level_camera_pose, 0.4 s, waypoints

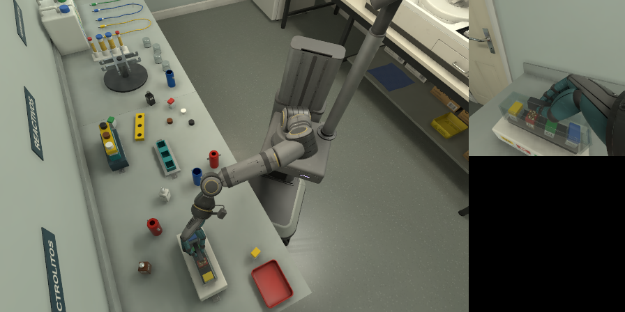R -80 886 226, 28 76 -58, -90 0 -44, 8, tips 13 28 104, 17 49 105, 4 49 105. Base. Camera 1041, 3 84 55, 100 -4 0
R480722306528576442410500456008t500500500i500500500m500500500 B500500500

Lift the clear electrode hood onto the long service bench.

R483710311528576442410500456000t502517494i500487494m500494497
